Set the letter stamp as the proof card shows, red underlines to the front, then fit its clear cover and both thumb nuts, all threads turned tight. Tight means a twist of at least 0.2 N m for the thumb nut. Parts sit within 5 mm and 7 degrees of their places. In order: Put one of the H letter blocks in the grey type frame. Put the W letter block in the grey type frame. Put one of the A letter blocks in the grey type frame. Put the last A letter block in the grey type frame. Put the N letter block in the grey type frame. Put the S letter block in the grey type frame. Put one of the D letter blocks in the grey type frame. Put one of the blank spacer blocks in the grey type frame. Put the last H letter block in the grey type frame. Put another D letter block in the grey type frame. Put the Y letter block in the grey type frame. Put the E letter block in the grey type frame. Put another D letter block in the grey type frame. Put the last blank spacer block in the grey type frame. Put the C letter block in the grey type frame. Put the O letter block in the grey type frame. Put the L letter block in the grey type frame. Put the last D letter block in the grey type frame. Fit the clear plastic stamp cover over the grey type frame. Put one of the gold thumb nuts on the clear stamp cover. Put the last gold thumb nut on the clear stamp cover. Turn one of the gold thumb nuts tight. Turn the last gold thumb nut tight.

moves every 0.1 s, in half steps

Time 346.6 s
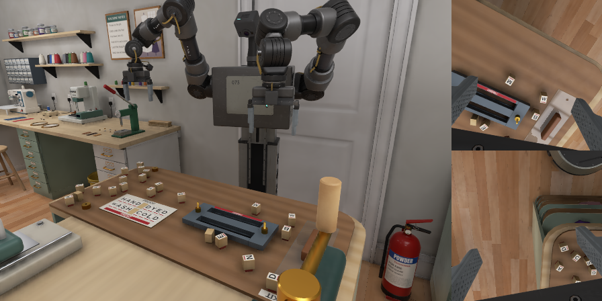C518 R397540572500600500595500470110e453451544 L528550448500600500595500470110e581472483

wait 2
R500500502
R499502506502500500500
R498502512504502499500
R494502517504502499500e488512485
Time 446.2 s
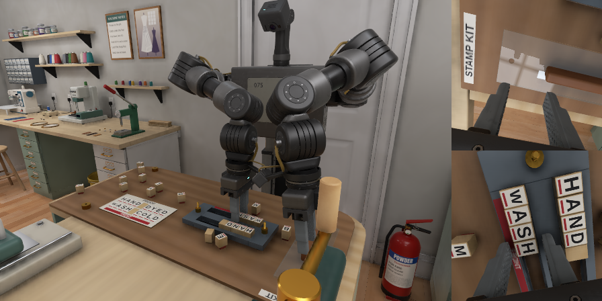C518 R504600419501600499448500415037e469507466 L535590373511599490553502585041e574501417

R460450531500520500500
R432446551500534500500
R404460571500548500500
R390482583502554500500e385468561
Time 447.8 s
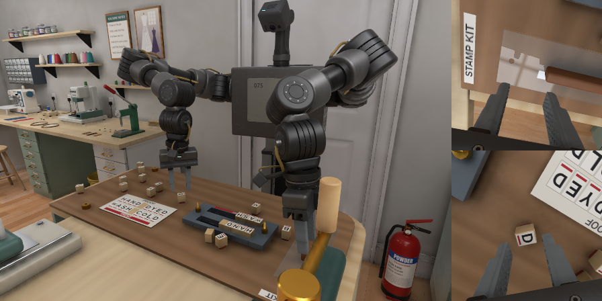C518 R459595453500600501403500477037e421502494 L535590373511599490553502585041e574501418

R500522500
R500526500
R500522500498500500500
R500514500
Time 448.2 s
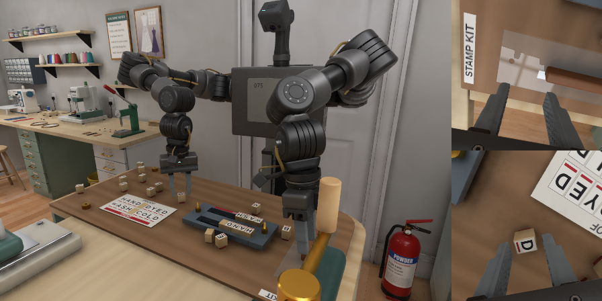C518 R459600453500600500403500477037e421505493 L535590373511599490553502585041e574501418

R500506502500500500484
R500500500
hold
hold
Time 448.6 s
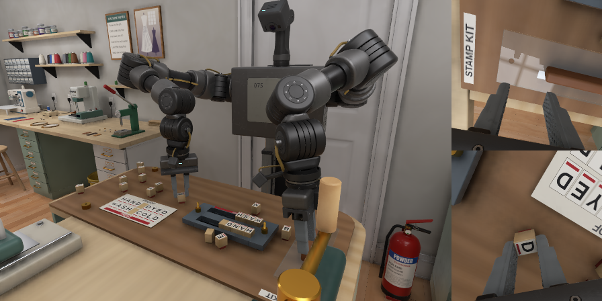C518 R459601453500600500403500477024e421506493 L535590373511599490553503585041e574501418

R500498500
R500484500
R502464498498498500496
R512438484498490500500
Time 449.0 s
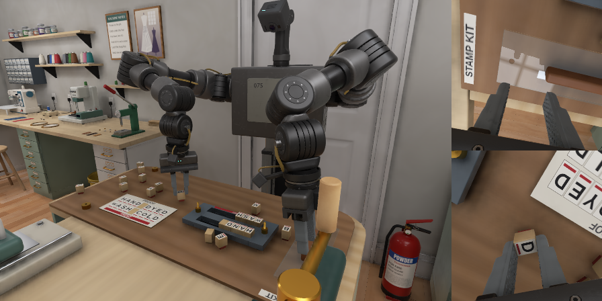C518 R459597453500600500403500477024e421504494 L535590373511599490553502585041e574501418

R528422466496480502500
R552432433495462505500e566444461
R571458406493448507500
R582482387493438509500
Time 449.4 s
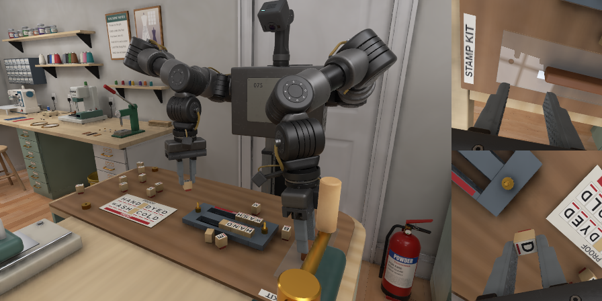C518 R468585441498600496411496455024e433494487 L535589373511599490553503585041e574501418

R586500384491434511500
R579520393491438511500
R571536406491446511500
R550538431493462509500
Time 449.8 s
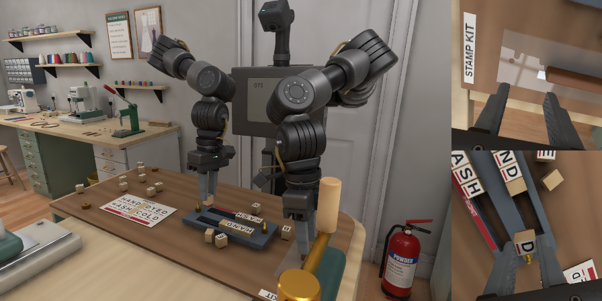C518 R484588419493599490438488422024e455496473 L535590373511599490553503585041e574501418

R531530456495476505500
R514518480496488502500
hold
R498500500
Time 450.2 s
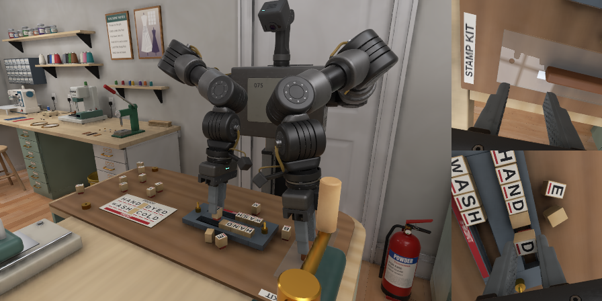C518 R488592413492599487448484416024e462500470 L535590373511599490553502585041e574501418

R498500500500500500500
R500500500
R500502500
R500506500
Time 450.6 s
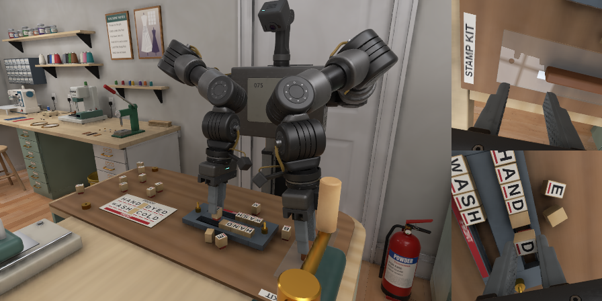C518 R488592413492599487448484416024e462500470 L535590373511599490553502585041e574501418

R498510500
R498512500
R500512500
R500514502
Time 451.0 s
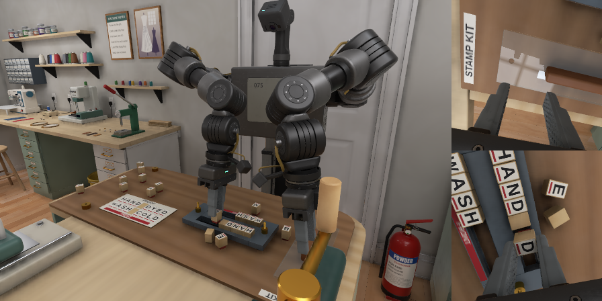C518 R488594413492599487448484416024e462501469 L535590373511599490553502585041e574501418

R500512502
R500512500
R500510500
R502508502
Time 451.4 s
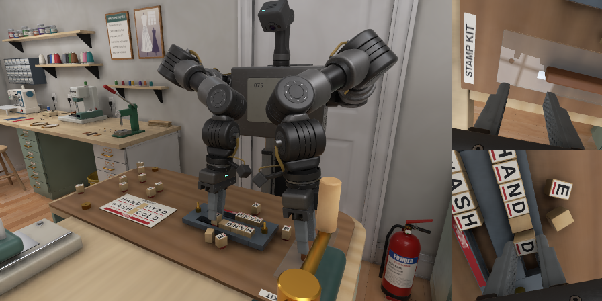C518 R488597413492599487448484416024e462503469 L535590373511599490553502585041e574501418

R504504503
R504504501
R502506500504498498500
R502510498509498495500
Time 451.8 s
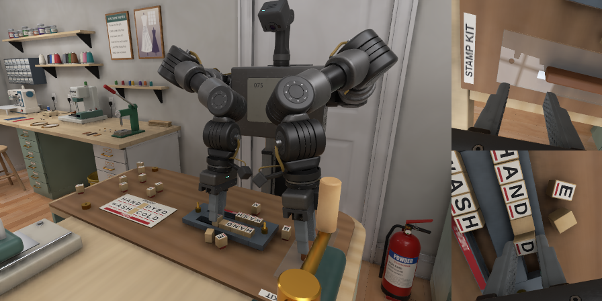C518 R488598413492599487448485416024e462504469 L535590373511599490553503585041e574501418

R502510498515500492500
R502510498515500490500
R502506498513500492500
R502504498509500495513
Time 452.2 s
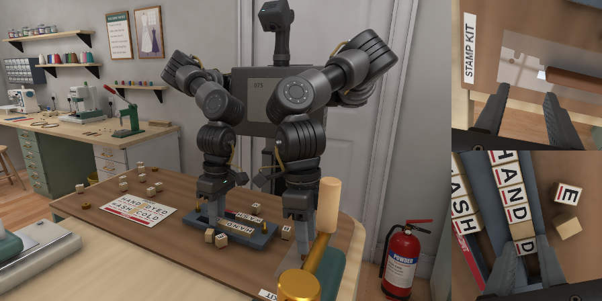C518 R488600413498600497448497415024e465507467 L535590373511599490553502585041e574501418

R502502498506500497500
hold
hold
hold
hold
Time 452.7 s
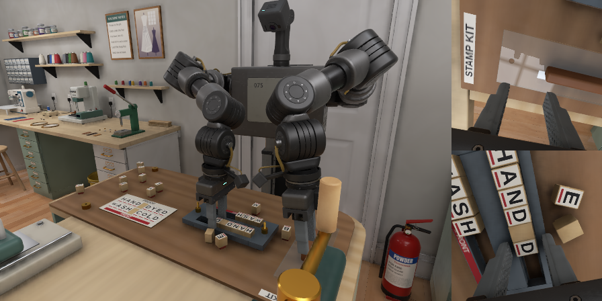C518 R489600412500600500448499415037e466508467 L535590373511599490553502585041e574501418

hold
R497486504
R487470510500502500500
R467452526
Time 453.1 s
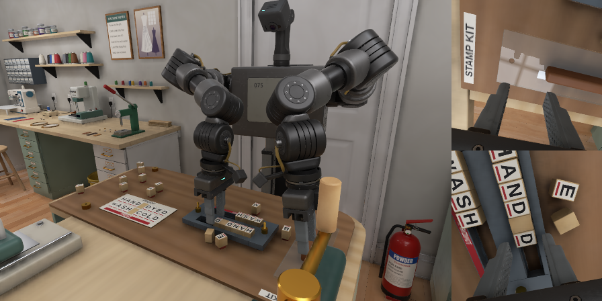C518 R487596414499600500447499415037e465506467 L535590373511599490553502585041e574501418

R446444547500504500500
R422456569500504500500
R408476581500506498500
R398488586502506498500e390474569
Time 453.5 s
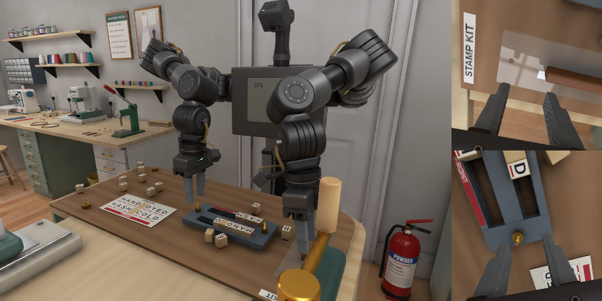C518 R471589428500600499444499417037e446497477 L535590373511599490553502585041e574501418

R398492588502506500500e399478574
R400494588502506500500e407482579
R402498587502506500500
R400498586
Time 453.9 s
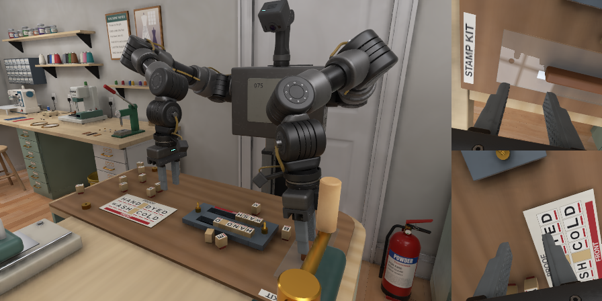C518 R451588445500600499441499419037e426494494 L535590373511599490553502585041e574501418

R400500586502504500500
R398500588500506500500
R402502585500506500500
R402502585502506500500
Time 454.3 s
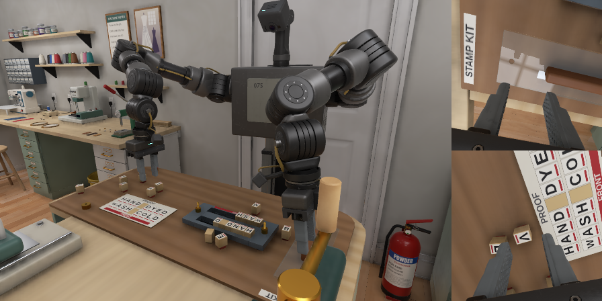C518 R430588463500600499438499421037e411495513 L535590373511599490553502585041e574501418

R400504588502506500500e450508599
R402506585502506500500e457510600
R404510583500506500500e462518598
R413522576500506502500e470526582
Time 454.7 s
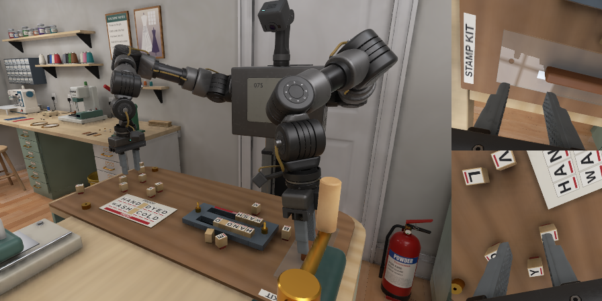C518 R410590480501600499435500424037e401497534 L535590373511599490553502585041e574501418

R424530566
R448530547502502502500
R467522528502502500500e486534530
R485512512
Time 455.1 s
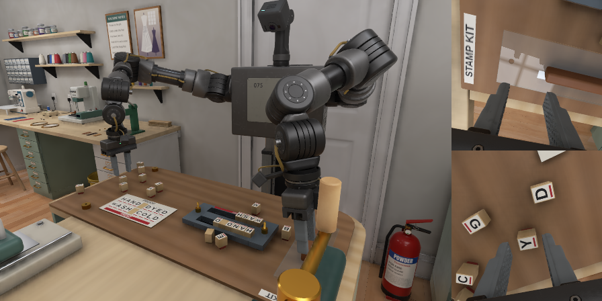C518 R401595488500600500434500425037e397503545 L535589373511599490553503585041e574501418

hold
hold
hold
hold
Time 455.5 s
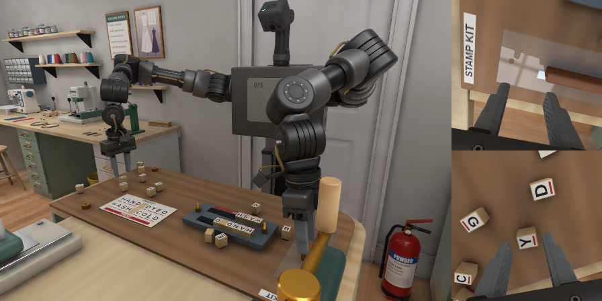C518 R400595489500600500434500425037e397505546 L535590373511599490553502585041e574501417

R502510498500502500500
R502522498498504500500
R500526498
R500522500
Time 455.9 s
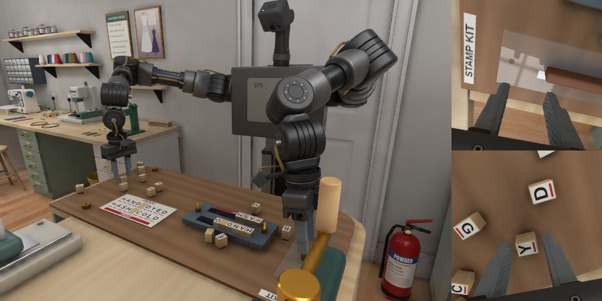C518 R400599489500600500432500426037e397507545 L535590373511599490553502585041e574501418

R500514500
R502506500500500500484
R500500500
hold
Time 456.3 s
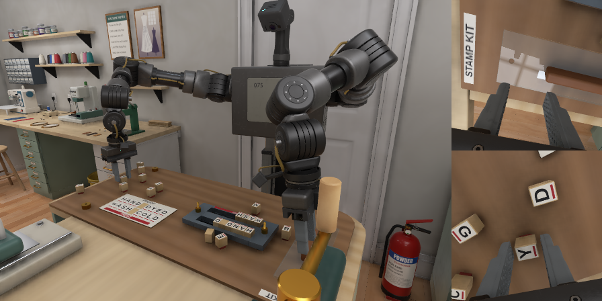C518 R400601489500600500432500426026e396508545 L535590373511599490553502585041e574501418

hold
R500498500
R500486500
R502468500500502500496
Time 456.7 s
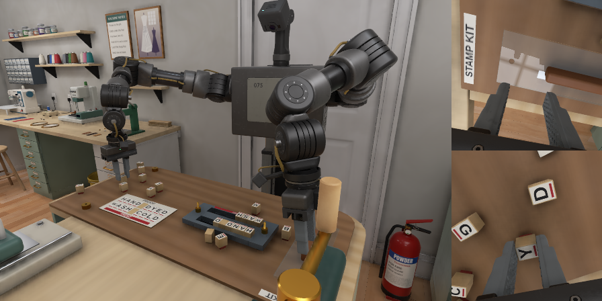C518 R400599489500600500432500426024e396507545 L535590373511599490553502585041e574501418

R511444493500510502500
R524428481500522502500
R545432460498544500500
R567450441498566500500e521460445
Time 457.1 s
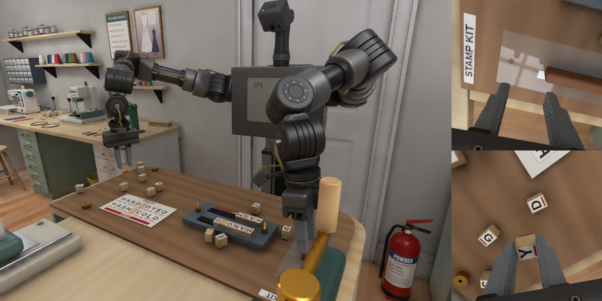C518 R407586483499600498417499444024e398501543 L535589373511599490553503585041e574501417

R582472429496580501500
R589486422494588501500
R589494422494590499500
R591496422494592499500
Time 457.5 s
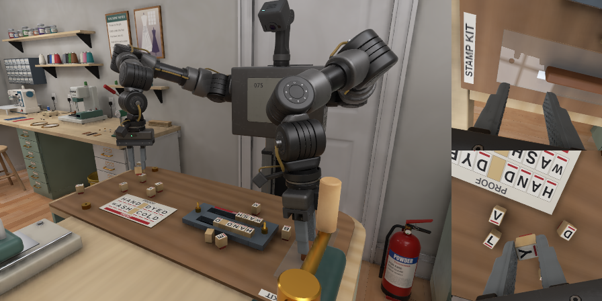C518 R424583467497600496400497501024e404497527 L535590373511599490553502585041e574501418

R593496421492594497500e548482407
R593496421492594497500e559474408
R591496422492592497500e561482411
R591498422492592497500e561500411
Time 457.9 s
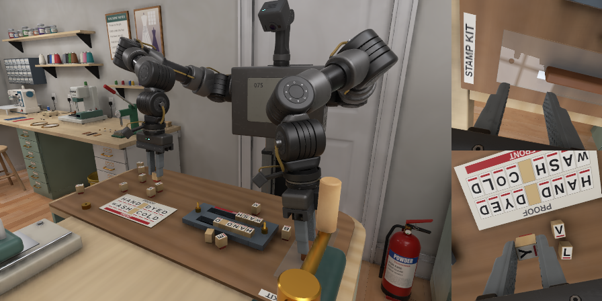C518 R443583451496600493421501562024e415493508 L535590373511599490553503585041e574501417

R592500419491594495500e565508413
R591502422491594495500e574500418
R589504422489592495500e581496423
R591504422489592495500e585506424
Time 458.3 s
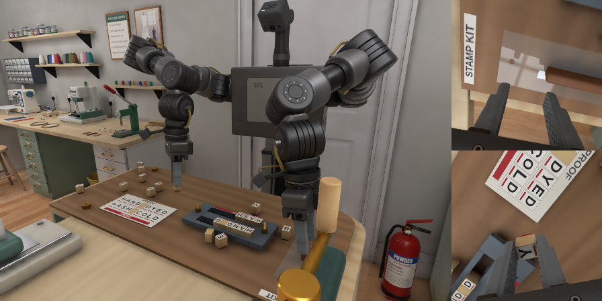C518 R461583435494599491475507597024e430494490 L535590373511599490553502585041e574501418

R593508421489592493500e584520429
R591514422489590491500e590520434
R578528431489580493500e585524443
R567536441489570493500e574530452
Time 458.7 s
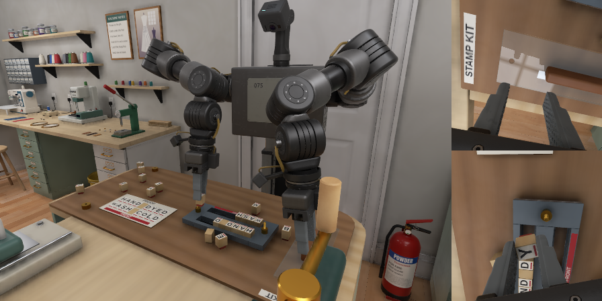C518 R479587420492599488534514593024e448498476 L535590373511599490553502585041e574501418

R547536460491548495500e550536465
R529526474494532497500e531528478
R511514489
hold
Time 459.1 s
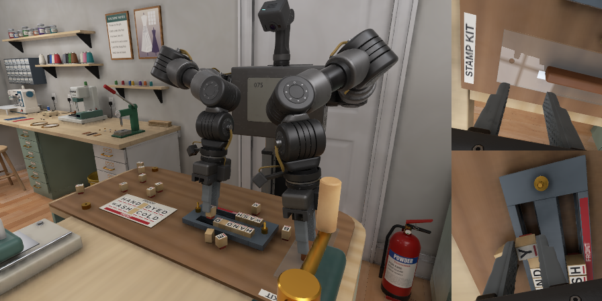C518 R484592415492599486552516584024e456503471 L535590373511599490553502585041e574500417

R500500500500500500500
hold
hold
R500502502502500500500
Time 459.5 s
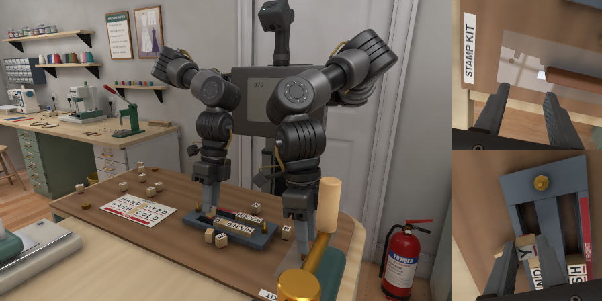C518 R484592415492599487552516584024e456503471 L535590373511599490553502585041e574500417

R500506502504500498500
R501510504504500498500
R501512504504500498500
R500512502
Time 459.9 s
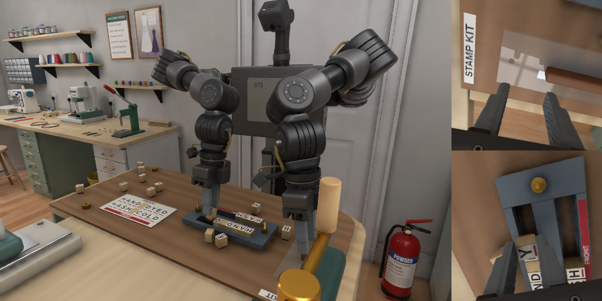C518 R484594416493599489552513584024e456505470 L535590373511599490553502585041e574500417

R500512500
R500512500
R500512500
R500510502
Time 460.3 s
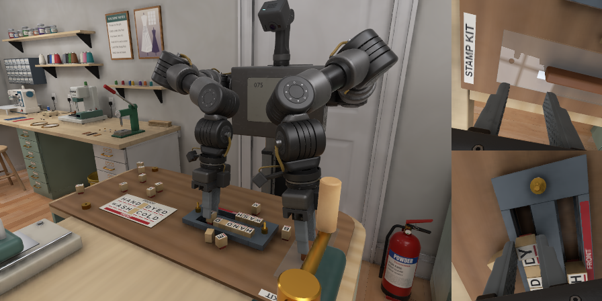C518 R484596416493599490552512584024e456506470 L535590373511599490553502585041e574500417

R500508502
R502504504
R502504502504500498500
R502506500507500495500
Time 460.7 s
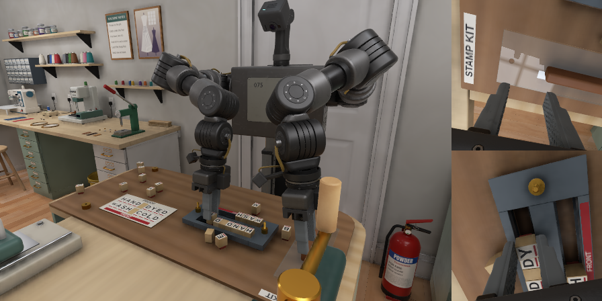C518 R484597416494599490552512584024e456507470 L535590373511599490553502585041e574500417

R504510498511500493500
R504510498515500492500
R504508498515500492500
R502506498511500493500
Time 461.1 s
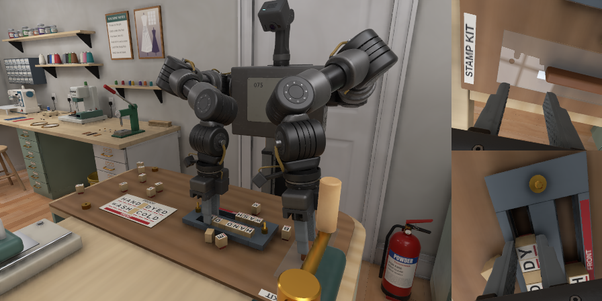C518 R485599415500600501553500585024e459510468 L535590373511599490553502585041e574500417

R502504498507500495513
hold
hold
R500500500
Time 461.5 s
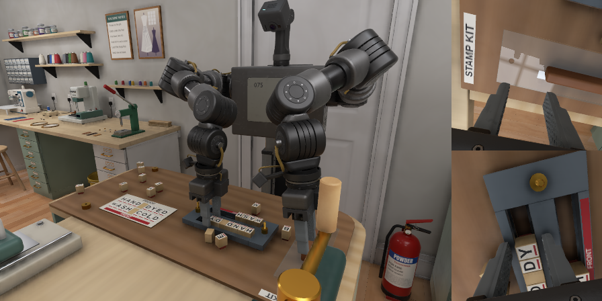C518 R485600415502600503553497585037e461511467 L535590373511599490553502585041e574500417

hold
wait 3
R500484500
R500466500
R500448500498500500500
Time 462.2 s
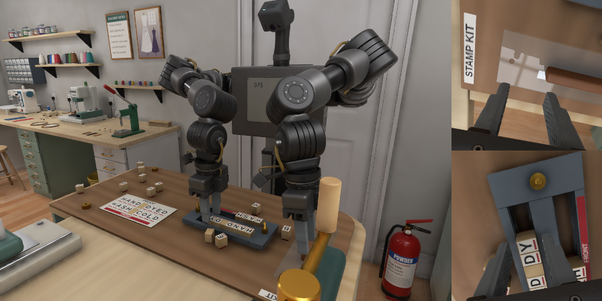C518 R485596415502600503553497585037e461509468 L535590373511599490553502585041e574500417

R500442500496500502500e500452512
R498452500496500502500e504452512
R498470500e505468507
R500486500498500500500e501484504
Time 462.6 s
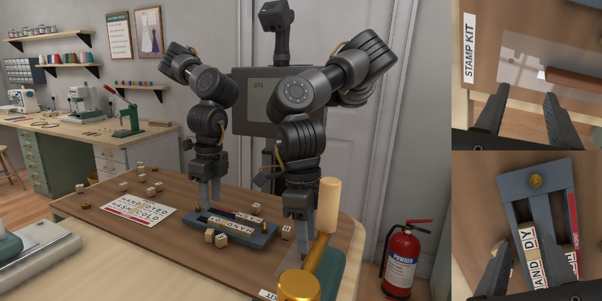C518 R485587415500600501553499585037e461501470 L535590373511599490553503585041e574501418

hold
hold
hold
B500500498
B500500489
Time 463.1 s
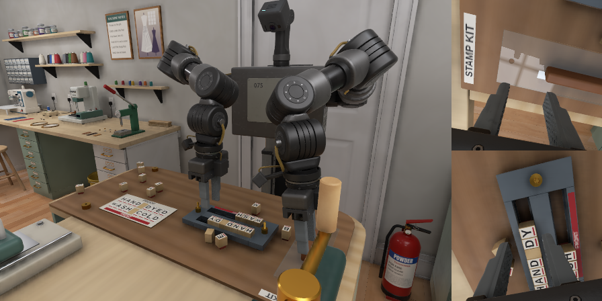C518 R485587415500600500553500585037e461500470 L535590373511599490553502585041e573501418

B500500472
R496500502 B500500456
R492500503 L492498503 B500500449
L492498503 B500500455
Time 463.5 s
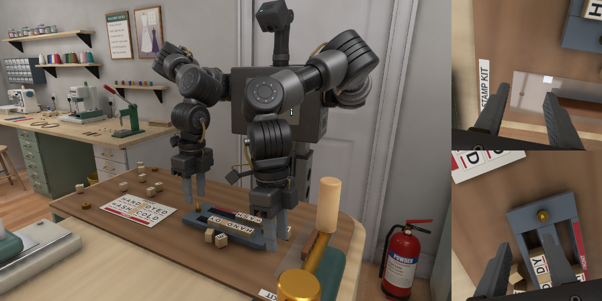C518 R471587423500600500561500579037e454500480 L517590376510599489561502579041e560501416

B500500471
hold
R510500497 L512500496
hold
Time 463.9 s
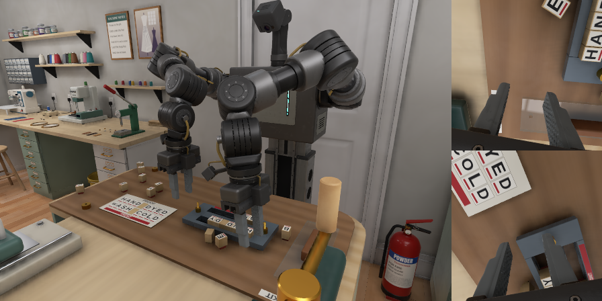C518 R465587427500600500565500576037e450500486 L508590379509599489565502576041e553501416

hold
hold
hold
L500500500
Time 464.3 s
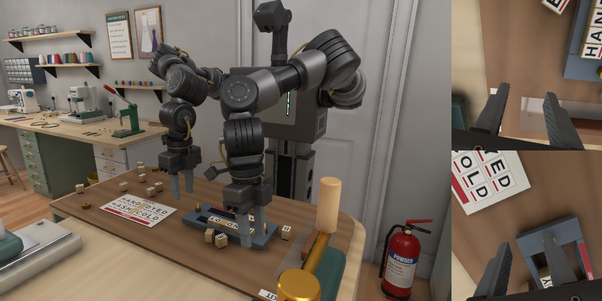C518 R465587427500600500565500576037e451500485 L509589379509599489565502576041e554500416

hold
hold
hold
R485498512 L489500511502504502496
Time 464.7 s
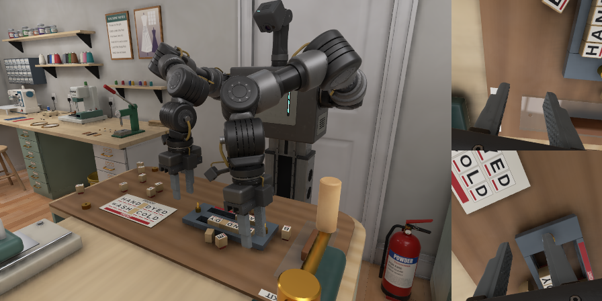C518 R465587427500600500565500576037e451500485 L509590378509599489565502576041e554501416

R467498526 L477504523504510501500
R438498548 L455508544509520505500
R412498568500498500500 L438514563513528506500
R394498582 L430518570513530508500
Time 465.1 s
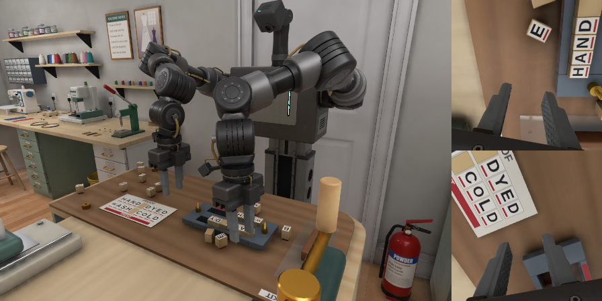C518 R454587436500600500565500576037e438499493 L501591386505600494574501567037e550501418

R388498587500498500500e408484585 L436522563511528507500
R387502589e415488588 L454518546509522507500
R390504587502498500500e423494589 L473514526505514505500
R390508587e429502590 L489506511
